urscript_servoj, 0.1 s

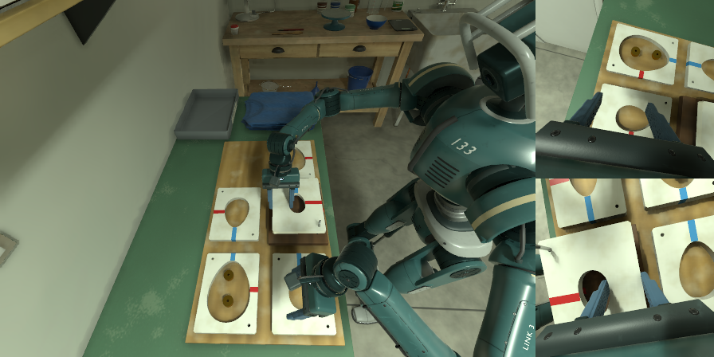R joints 74 19 -75 81 -96 80 -33, 509 6 80, -1 34 -94, 100 3 1, 54. L joints 38 55 -27 120 -128 94 39, 487 298 135, 49 0 -87, 0 -100 0, 75. Torso joints 430. Base. Camera 516 463 749, 4 -64 -76, -100 -2 -4
servoj([1.2833, 0.3264, -1.3010, 1.4073, -1.6834, 1.3964, -0.5838]) # right
rq_move(129) # right
servoj([0.6626, 0.9544, -0.4775, 2.0864, -2.2372, 1.6425, 0.6827]) # left
rq_move(81) # left
set_torso([0.430])
set_base([0.000, 0.000, 0.0000])

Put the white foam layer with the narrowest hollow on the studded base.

servoj([1.2560, 0.3201, -1.3218, 1.3913, -1.7079, 1.3688, -0.5951]) # right
rq_move(153) # right
